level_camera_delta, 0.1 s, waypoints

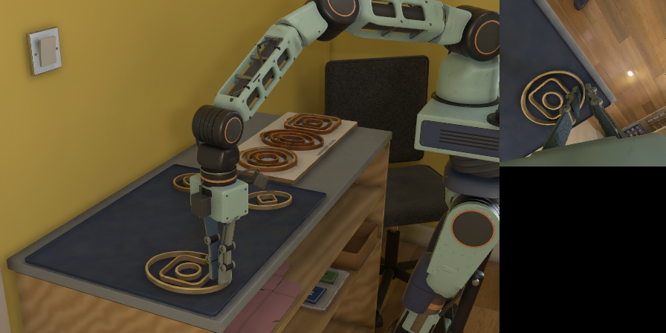R -55 649 1085, 0 100 0, 67 0 -75, 14. Base. Camera 693, 0 38 93, 100 0 0

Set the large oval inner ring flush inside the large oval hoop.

R500505500 B499500500
